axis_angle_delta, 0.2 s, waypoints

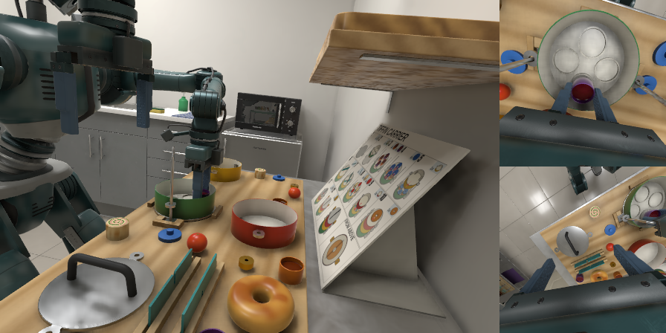R 386 -238 1064, 0 0 -100, 26 97 0, 110. L 447 4 881, 1 1 -100, 0 100 1, 39. Base. Camera 650 -600 1127, -14 96 -26, 98 18 11

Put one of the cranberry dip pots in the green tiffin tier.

right position: 0.0 0.0 0.0
left position: 0.0 0.0 -0.9; rotation: -0.81 -0.58 -0.11 0.1; gripper: 0.0
base: 0.0 0.0 0.0
